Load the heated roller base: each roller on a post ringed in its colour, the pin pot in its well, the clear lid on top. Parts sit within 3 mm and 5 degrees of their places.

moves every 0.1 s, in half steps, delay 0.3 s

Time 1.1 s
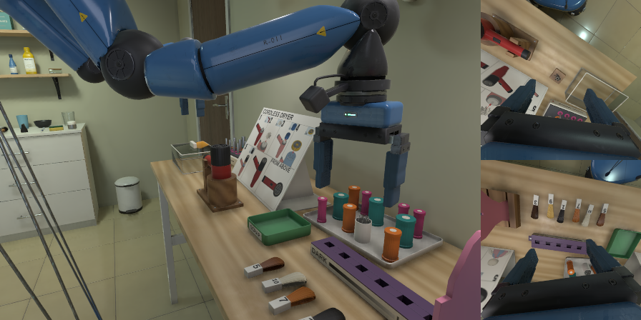C515 R544545351500600500433500574094e465497363 L459534527500600500433500574094e393490484

hold
R494500511 L491498497501500499500
R488500533 L477494495504500496500
R478502557 L457492492507498490500
R470502580500498500500 L439488488511498486500
R462502597 L425484485514498483500
R460502601500498500500 L419482483515496481500
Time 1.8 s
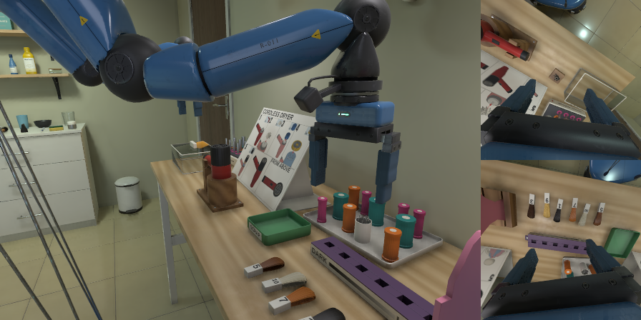C515 R542545356500600500433500574094e464498365 L456533527503600502433500574094e391492482

R460504601 L423484484515496481500
R462504599501498501500 L431486485513498484500
R463506601 L446488486510498490500
R464506602500498500500 L463492492504498496500
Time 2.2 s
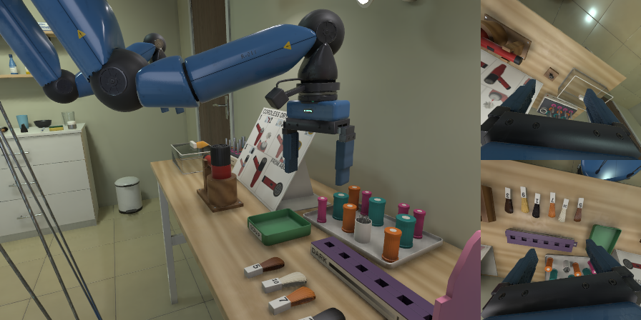C515 R534546377500600499432501573094e457502372 L439530523516598513431502573094e374504473

R464504599 L479496496
R466504595503498500500
R471504578503498500500
R479502553
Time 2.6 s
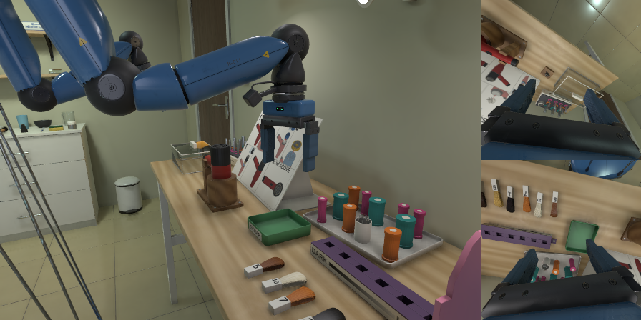C515 R526547400500600499431501573094e450504379 L428527521523595519431502572094e361509465

R489500528
R496500510
hold
hold
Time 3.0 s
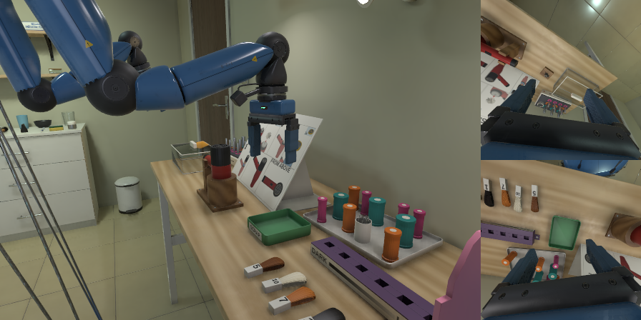C515 R520548415500600500431500572094e448505384 L428527521523596519431502572094e361509465

hold
R500504500 L500506500
R500518500e500518500 L500520500e499518499
R499534499e500536500 L499536499e499536499
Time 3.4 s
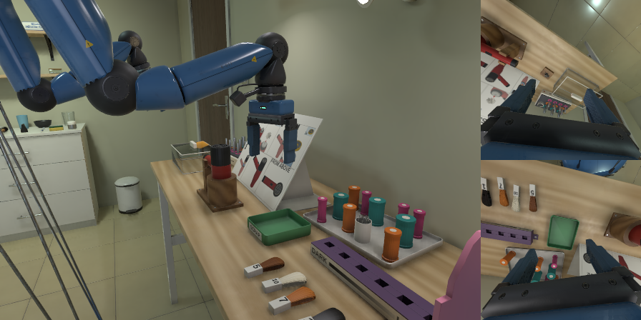C515 R520548415500600500431500572094e448505384 L428527521523596519431502572094e361509465

R499546499e500544500 L499546499e499544499
R500548500e500542500 L500546500e497542497
R500544500e500540500 L500542500e499540499
R500534500e501538501 L500534500e501538501
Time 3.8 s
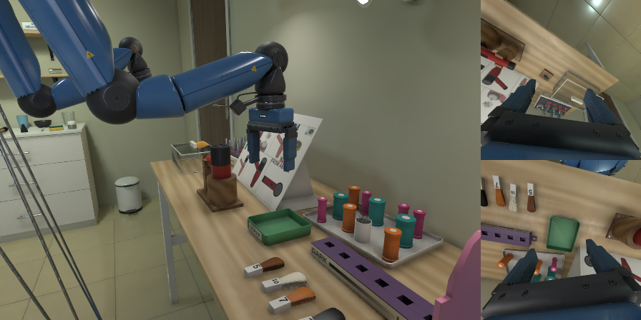C515 R520554415500600500431500572094e448509384 L428533521523596519431502572094e360513464

R500520500e504532501 L500520500e504532504
hold
hold
hold
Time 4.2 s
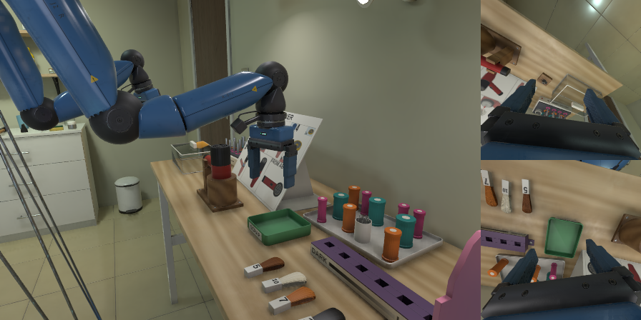C515 R520563415500600500431500572094e447518384 L428542521523596519431502572094e360522464

hold
hold
B501499499
B505494495
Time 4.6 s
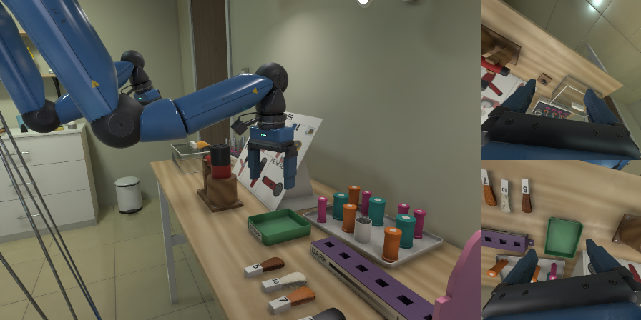C515 R520563415500600500431500572094e448520384 L428542521523596519431502572094e361524465

B510488490
B516481484
B521476479
B525470475
B527466472
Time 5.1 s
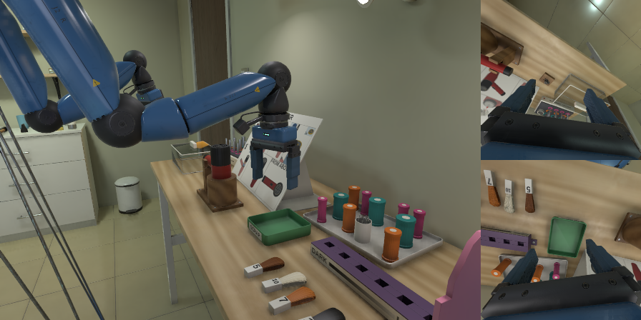C515 R523562413501600500432500573094e451520383 L432542520523595518432503573094e365524464

R501500499 B530463469
B532461467
B532460466
B532459466
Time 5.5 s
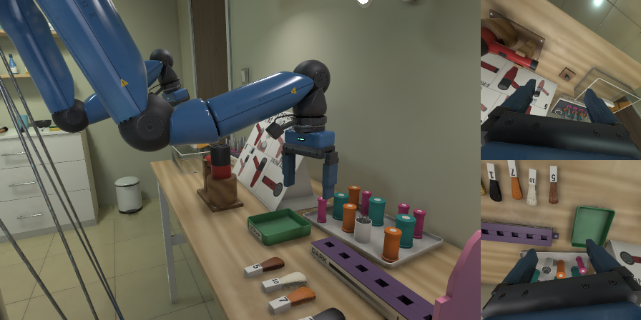C515 R538563400500600500436500577094e466520374 L455542513524596517436502577094e386524461

B533460466
B532462467
B529464470
B526468473
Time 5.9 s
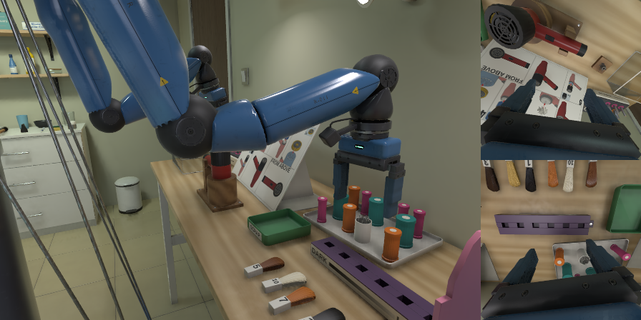C515 R562563375500600500446500584094e485520359 L493542497526596514446502584094e416524455

B522473477
B518479481
B513484487
B508491492
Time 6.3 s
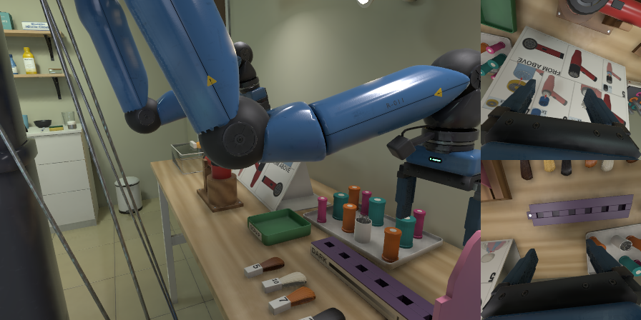C515 R579563356500600500453500588094e502520344 L520543482527596512453502588094e441524446

hold
hold
hold
hold
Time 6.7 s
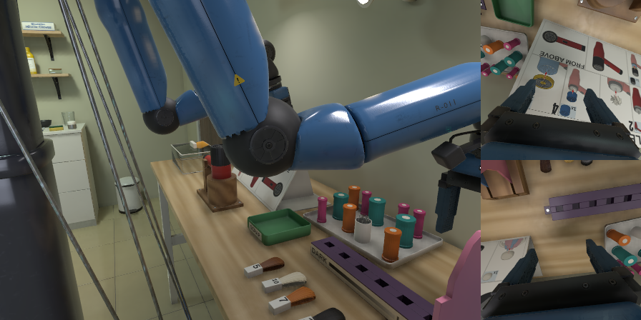C515 R588563342500600500458500591094e509520337 L535542472527596511458502591094e453524441

hold
hold
hold
hold
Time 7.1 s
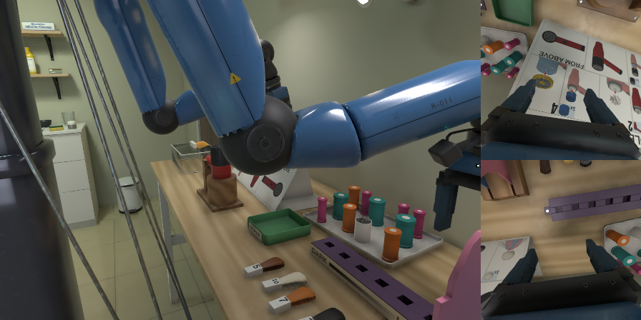C515 R587563343500600500458500591094e509520337 L534542473528596510458502591094e453524442

hold
R493502518
R492508540500500500460
R489516562500498500460
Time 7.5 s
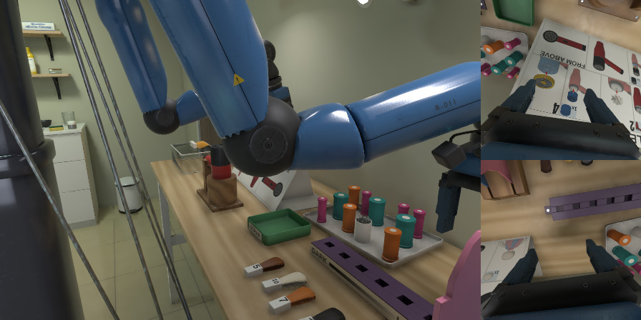C515 R587563342500600500458500591094e509520337 L535542472527596510458502591094e453524441

R484520579500498500460
R481522591500498500500
R481522596500496500460
R481522596500496500469
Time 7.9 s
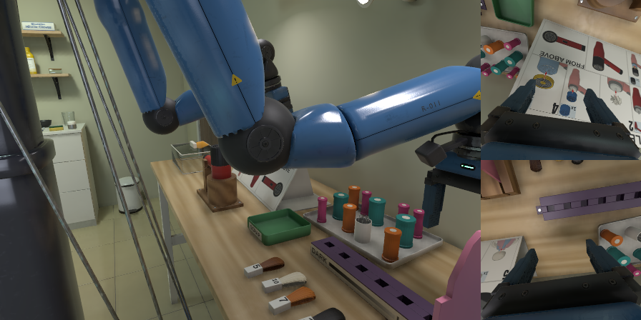C515 R585565351500600500457500591094e508520340 L535542472528596510458502591094e453524441

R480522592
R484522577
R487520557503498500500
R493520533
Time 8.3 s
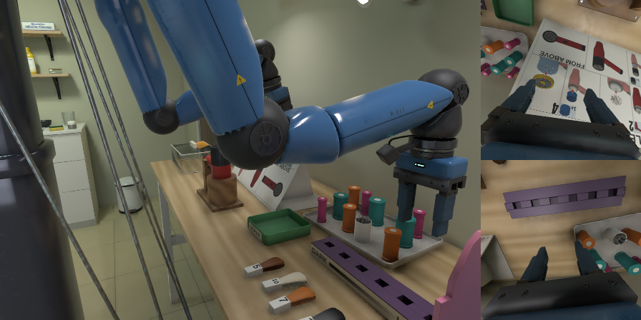C515 R581570372500600499455501589046e507520346 L535542472527596510458502591094e453524441

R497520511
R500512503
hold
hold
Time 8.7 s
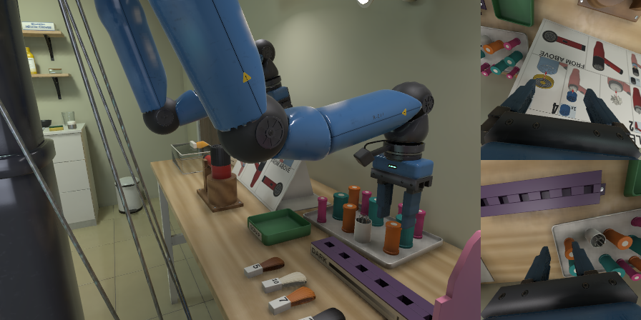C515 R579575385500600500455500589043e507519350 L535542472527596510458502591094e453524441

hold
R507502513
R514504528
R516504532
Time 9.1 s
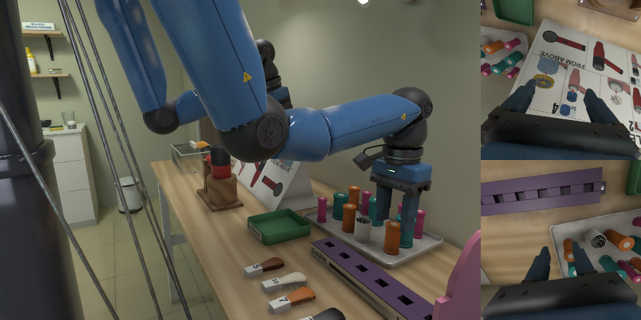C515 R579577385500600500455500589043e507519350 L535542472528596510458502591094e453524441

R513508527
R507526515
R503542506500500500484
R500534500
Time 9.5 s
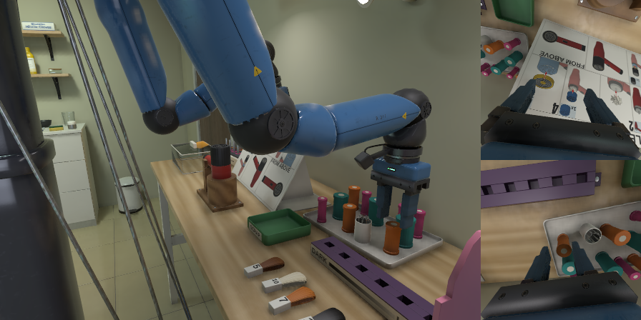C515 R582578391500600500455500589043e510517353 L535542472528596510458502591094e453524441

R499516499
hold
hold
hold
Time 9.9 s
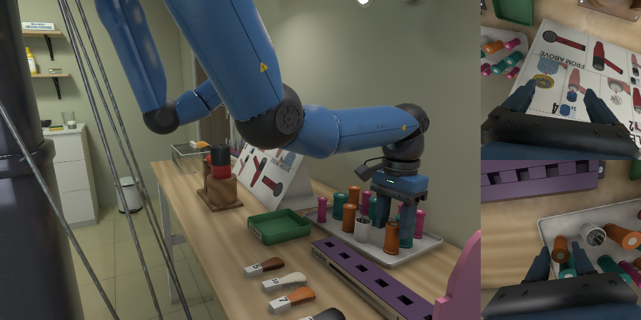C515 R582584392500600500455500589043e513516355 L535542472527596510458502591094e453524441

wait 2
R497484497 L499482499
R493464490 L499466496500500500460
R481446479501504496500 L494468480501500499460
R470436468504506490500 L490478459503500497460
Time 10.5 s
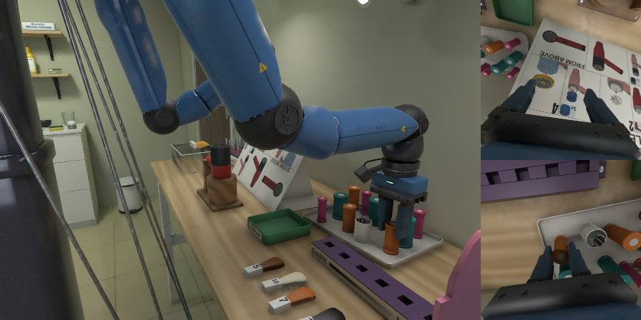C515 R582585392500600500455500589031e512516355 L535542472528596510458502591094e453524441

R458434457504508487500 L484494434503502494500
R451436447505510486500 L479510415503502491460
R450440443507510484500 L476522410506502491460
R447444443507510484500 L478530408504502493500
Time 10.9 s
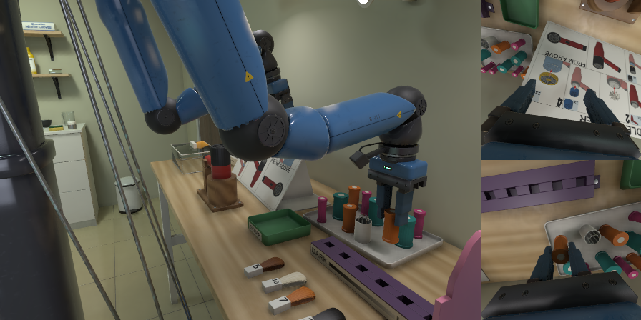C515 R579574388504600502457500590031e505520350 L534536468529595511458502591090e453524440

R447448443505510486500 L488538410
R448450441505510486500 L499544412499500501500
R451454444505510486500 L520548428496500507500
R456458451506508489500 L542550443494500511500
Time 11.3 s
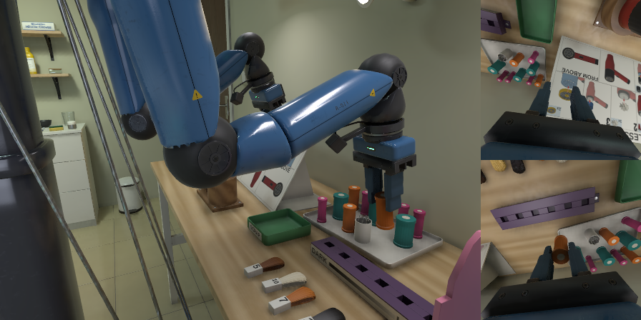C515 R567561376516598506464500593031e488525341 L529541448534593514459501591036e440526435

R468470464503504494500 L565550465493498516500
R479482476500502497500 L578550484490498519500
R491492489 L579554496488496524500
L574558502488496527500
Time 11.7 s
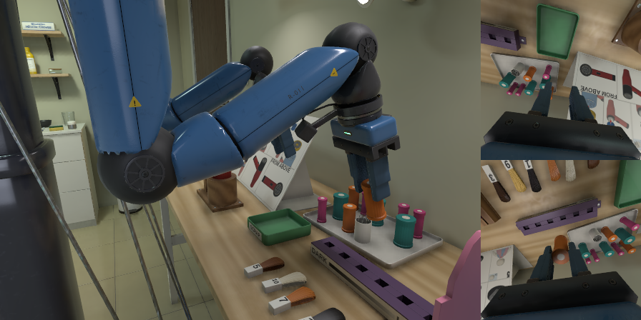C515 R556550364527596509470499595031e472526334 L533551432530595513459501591036e442526433

L559564502486496526500
L540566502488496524500
L518554501492498514500
L504538501496500504500
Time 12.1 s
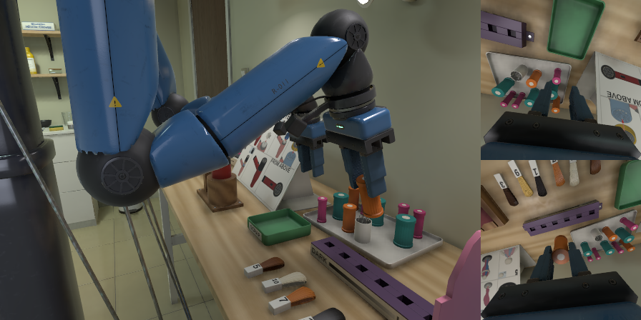C515 R553547361528595509471500596031e468526332 L550564429512599506456500590036e464521432

L499518501
hold
L500500500
hold
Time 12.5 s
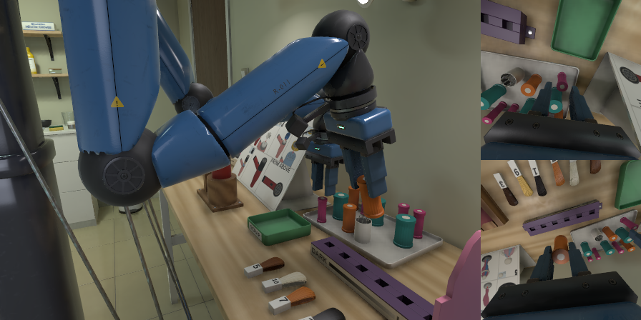C515 R554548361528595509471500596031e468526333 L555575429500600500455500589036e475516433

hold
hold
L500508503
L499520504
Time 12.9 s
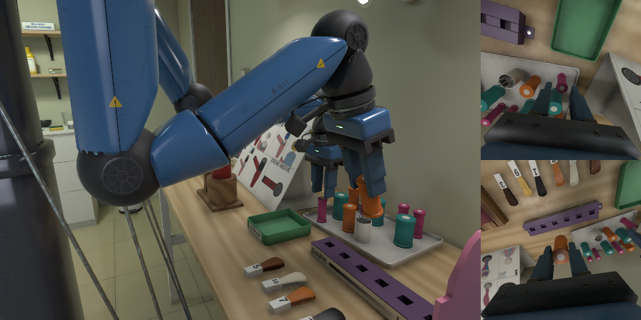C515 R553547361528595509471500596031e468526333 L555577429500600500455500589036e475516433

L499530504
L500534503500500500485
L500526500
L500514500
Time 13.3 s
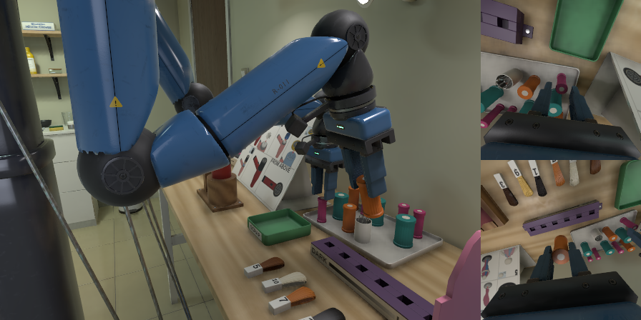C515 R553547361528595509471500596031e468526333 L555579430500600500455500589036e475516433

hold
hold
hold
hold
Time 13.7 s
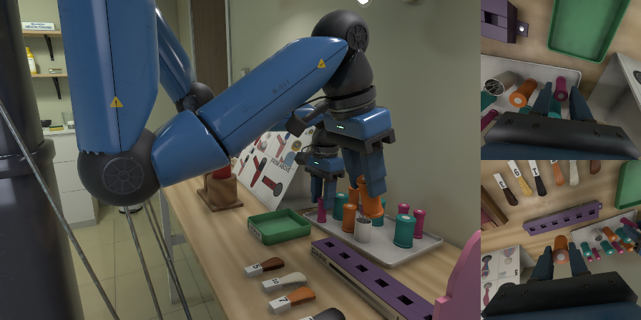C515 R553547361528595509471500596031e468526333 L555585430500600500455500589029e476516433

hold
L494482492
L488462483500502497500
L481444471499508493500
L473430459498512490500
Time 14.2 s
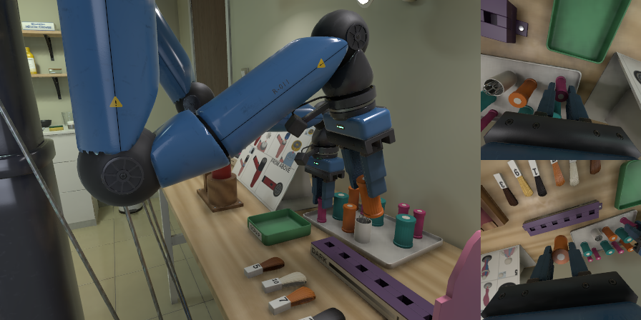C515 R553547361528595509471500596031e468526333 L555584430500600500455500589024e476516433

L465422449500514489500
L463422447498514490500
L465426447498514490500
L468434452498512490500
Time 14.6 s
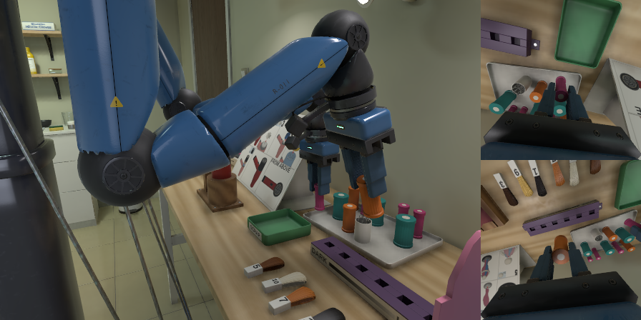C515 R553547361528595509471500596031e468526333 L550571423506600499461503592024e468519431

L476452465497508494500
L484468476499504499500
L493484487
hold
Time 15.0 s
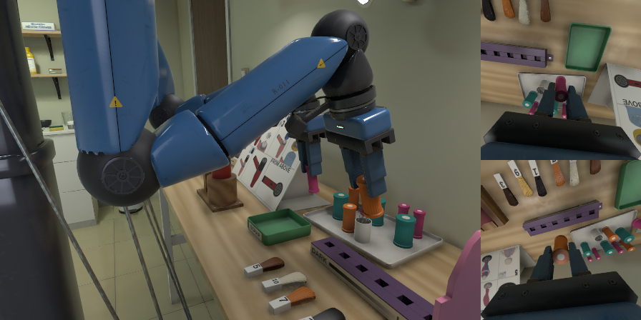C515 R553547361528595509471500596031e468526333 L542555412514599497470507595024e460522429

hold
hold
hold
B501504501
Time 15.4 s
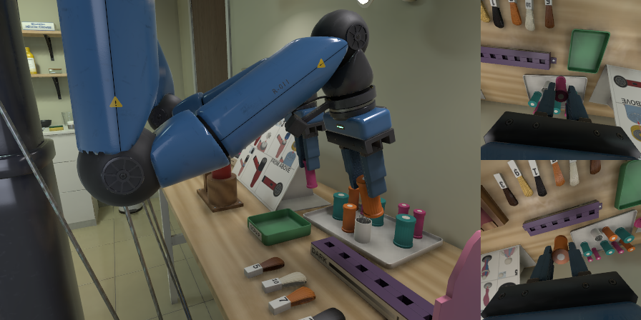C515 R553547361528595509471500596031e468526333 L541552410514599497471507596024e459522428

B502510503
B502518506
B503525509
B504532511
B505538513
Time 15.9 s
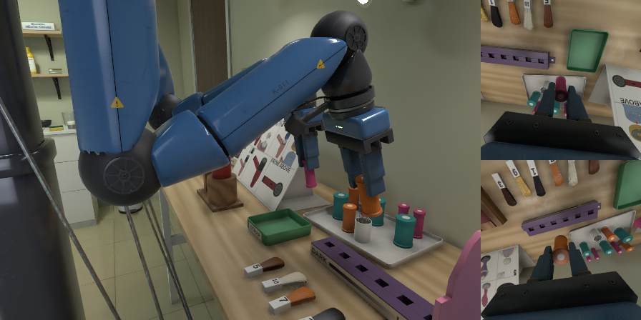C515 R553548363528595510470499596031e468526335 L541552411514599497471507595024e459522430

B506544515
R499498501 B507549517
B507554518
B508558520
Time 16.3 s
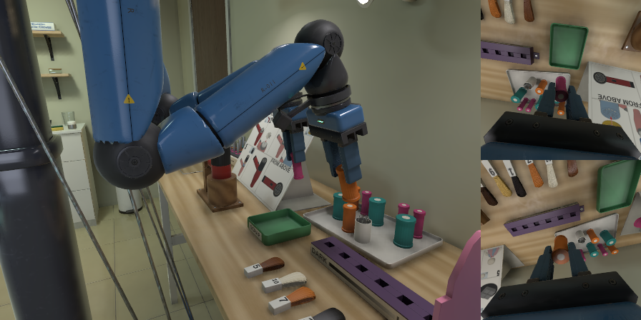C515 R550548377528595510468499595031e466526349 L537552426514599497468507595024e453522444

B508562521
B508565522
B508567523
B509568523
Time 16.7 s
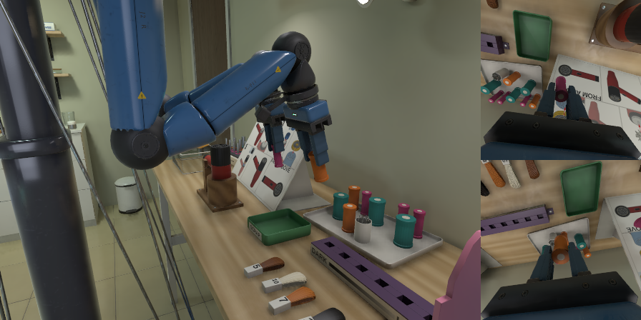C515 R543547410527595512462499592031e461526374 L526552457515599498462507592024e443522468

B509568523
B508567523
B508567523
B508565522
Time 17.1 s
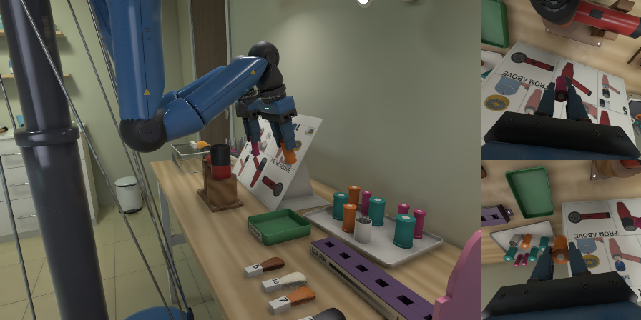C515 R532547447527595514456500590031e452526405 L512552493515599499456507590024e428522498

B508562521
B507558520
B507554519
B507549517
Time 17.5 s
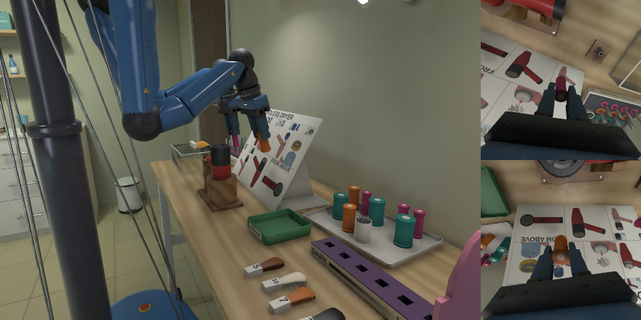C515 R520547478526595515450500587031e442526435 L497552523515599500451507587024e411522526

B506543515
B505537513
B504531511
B503525508
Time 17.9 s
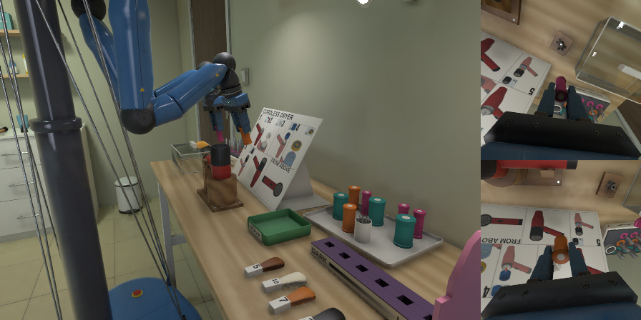C515 R505547511525595517444500583031e432526458 L479552554515599501445508583024e395522548

B502518506
B502510503
hold
hold
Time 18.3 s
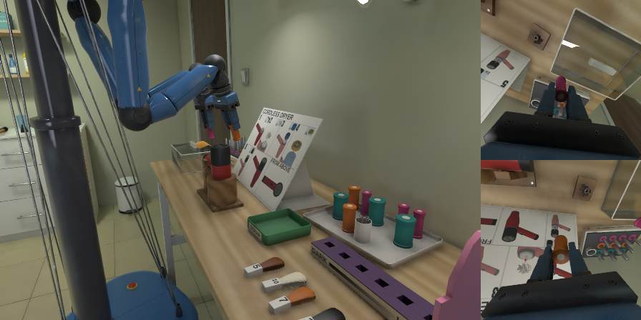C515 R496547527524595518442500581031e425526472 L469552569515599501442508581024e386522560

hold
hold
hold
hold
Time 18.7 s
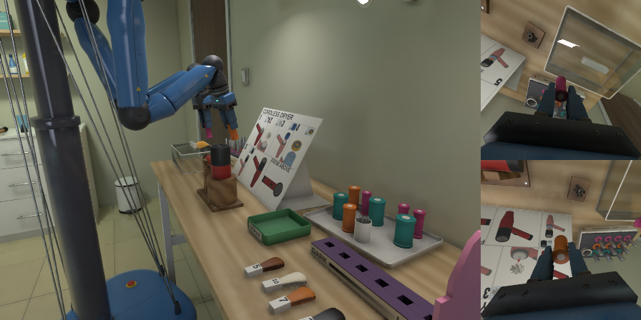C515 R495547530524595518441500581031e424526475 L467552572515599501442508581024e384522562

hold
hold
hold
L507500513500502503500
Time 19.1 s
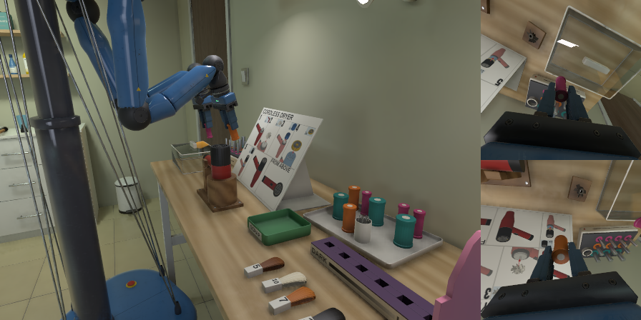C515 R495547529524595518441500581031e424526475 L467552571515599502442507581024e384522562

L516502532500504503500
L526502553500506506500
L533504569500508508500
L539504577500510508500
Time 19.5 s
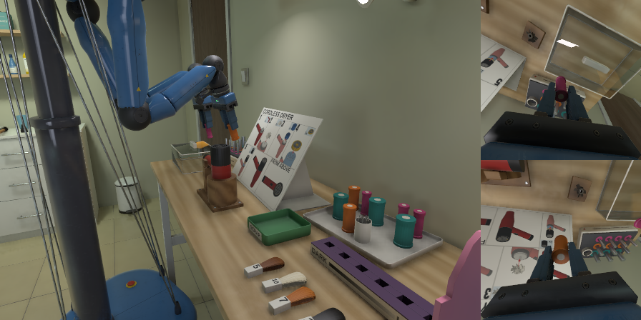C515 R495547529524595518441500581031e424526475 L467553572514599502442507581024e385522563

L541504582500512508500
L541504582502512510500
L538506576502510510500
L530506563501508507500
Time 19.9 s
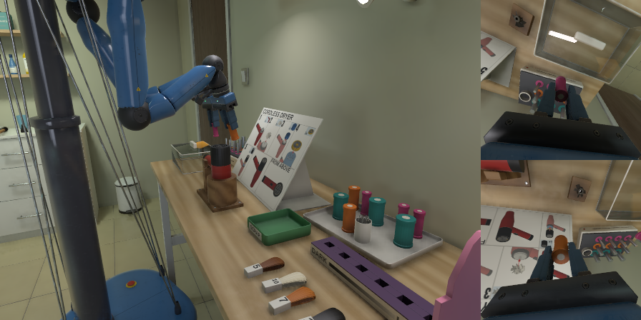C515 R495547529524595518441500581031e424526475 L475554587508600500447504585024e396517568

L523508548501506504500
L512514525
L503516508500500500500
L500510500
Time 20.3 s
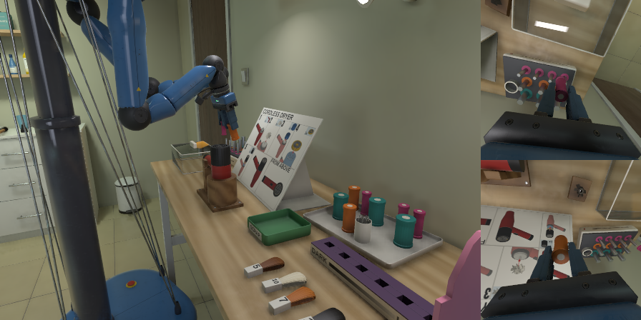C515 R495547529524595518441500581031e424526475 L483555602501600500453501588024e408508577

hold
hold
L500500500
L500502500
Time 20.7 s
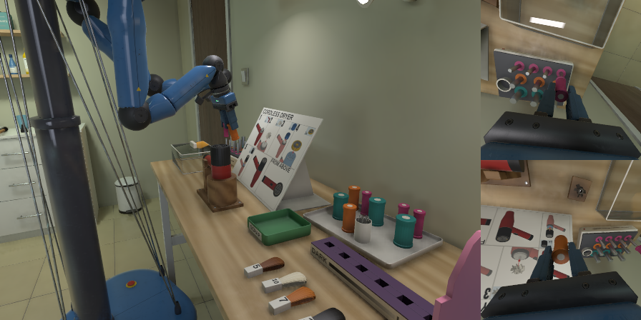C515 R495547529524595518441500581031e424526475 L485558607500600500455500589024e411506579

L499506501
L499510501
L500518500
L500524500
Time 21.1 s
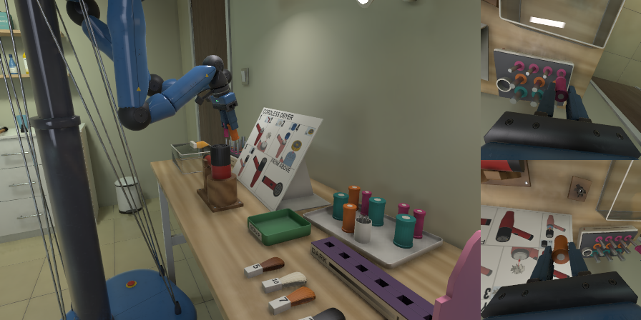C515 R495547529524595518441500581031e424526475 L485559607500600500455500589024e411506579

L500532500
L500540500
L500538500
L500534500
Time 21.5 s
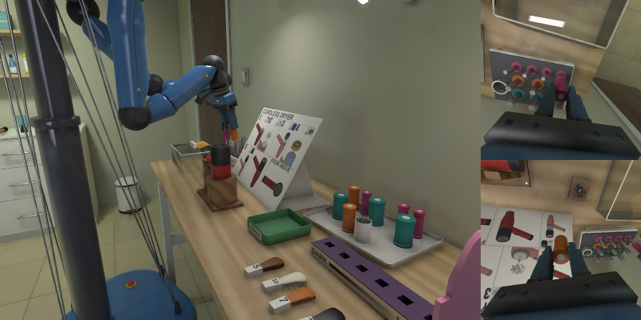C515 R495547529524595518441500581031e424526475 L485563607500600500455500589024e410506579

L499524499
L499514499
hold
L500500500
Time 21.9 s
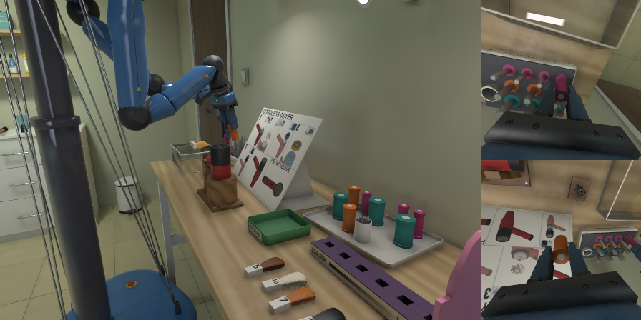C515 R495547529524595518441500581031e424526475 L485572607500600500455500589024e411506579

hold
hold
L500500500500500500510
L500500500500500500506
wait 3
